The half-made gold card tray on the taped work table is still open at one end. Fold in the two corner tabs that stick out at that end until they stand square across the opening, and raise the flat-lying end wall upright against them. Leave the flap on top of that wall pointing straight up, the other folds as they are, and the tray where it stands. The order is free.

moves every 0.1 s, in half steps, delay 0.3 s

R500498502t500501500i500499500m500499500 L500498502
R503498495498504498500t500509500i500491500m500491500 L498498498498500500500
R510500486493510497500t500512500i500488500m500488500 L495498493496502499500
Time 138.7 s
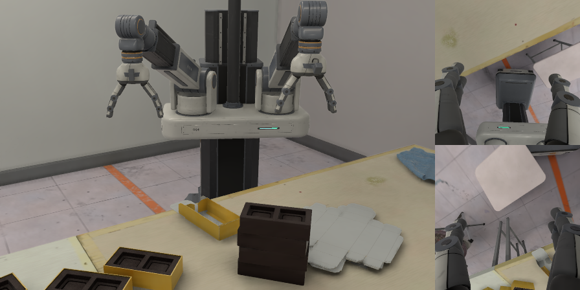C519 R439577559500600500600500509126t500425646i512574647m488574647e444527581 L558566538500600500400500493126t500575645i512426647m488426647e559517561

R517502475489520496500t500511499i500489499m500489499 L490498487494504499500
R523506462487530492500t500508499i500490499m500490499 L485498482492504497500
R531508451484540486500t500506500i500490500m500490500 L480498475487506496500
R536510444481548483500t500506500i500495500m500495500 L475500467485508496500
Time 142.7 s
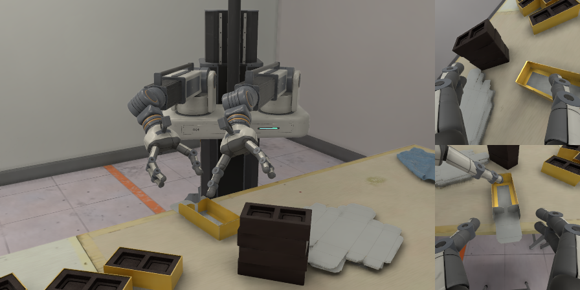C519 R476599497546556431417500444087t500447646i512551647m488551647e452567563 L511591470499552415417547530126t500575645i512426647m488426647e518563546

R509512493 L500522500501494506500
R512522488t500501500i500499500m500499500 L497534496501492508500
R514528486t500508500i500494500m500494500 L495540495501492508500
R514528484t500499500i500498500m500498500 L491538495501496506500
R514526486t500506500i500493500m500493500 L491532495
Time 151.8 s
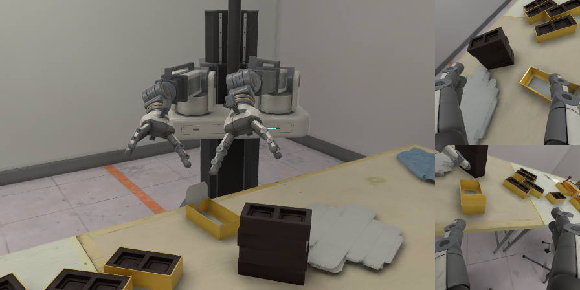C519 R463588502514541410412463469126t500425645i512574646m488574646e458566581 L514579473499553415412540526126t500575646i512426647m488426647e521552548

hold
hold
hold
hold
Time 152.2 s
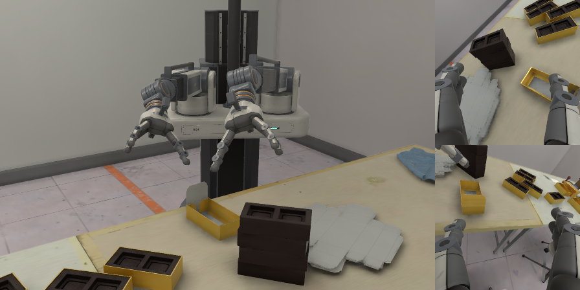C519 R463587502514541410412463469126t500424645i512574646m488574646e458565582 L514578473499553415412540525126t500575646i512426647m488426647e521551548

hold
hold
hold
hold
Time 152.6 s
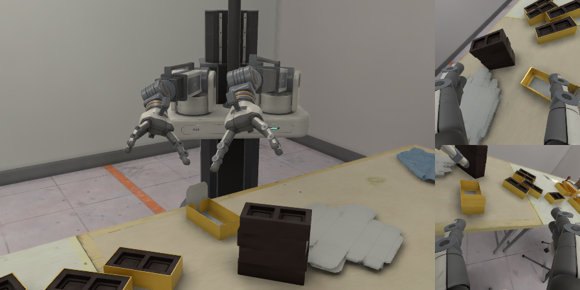C519 R463587502514541410412463469126t500424645i512574646m488574646e458565582 L514578473499553415412540525126t500575646i512426647m488426647e521551548

hold
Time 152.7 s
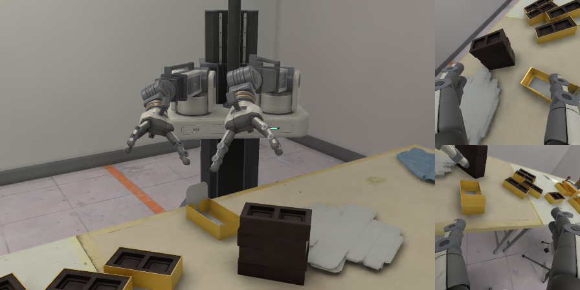C519 R463587502514541410412463469126t500424645i512574646m488574646e458565582 L514578473499553415412540525126t500575646i512426647m488426647e521551548

hold
hold
hold
hold
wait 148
done
